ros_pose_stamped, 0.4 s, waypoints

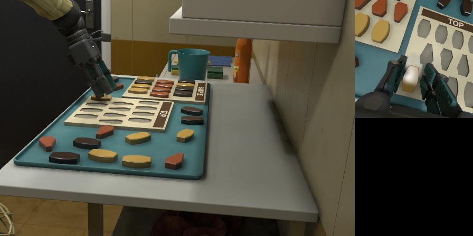R 631 25 50, 47 8 -88, 15 -99 -1, 40. Camera 1108 -1146 390, -20 93 -32, 97 23 5
pose: {position: {x: 0.6314, y: 0.0246, z: 0.0501}, orientation: {x: -0.967, y: -0.071, z: -0.245, w: 0.022}}
gripper: {position: 0.0398}

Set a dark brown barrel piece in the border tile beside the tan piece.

pose: {position: {x: 0.6219, y: 0.0600, z: 0.0732}, orientation: {x: -0.956, y: -0.156, z: -0.246, w: 0.042}}
gripper: {position: 0.0448}
